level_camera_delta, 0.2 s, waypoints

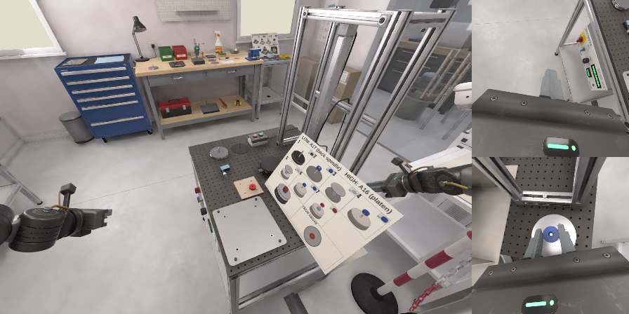R 557 600 506, -41 76 50, 77 0 64, 30. L -426 535 344, 2 74 67, 100 0 -3, 0. Base. Camera 1478, 0 65 76, 100 0 0

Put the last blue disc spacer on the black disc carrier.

R500503501500490500488 L499500500 B500500500
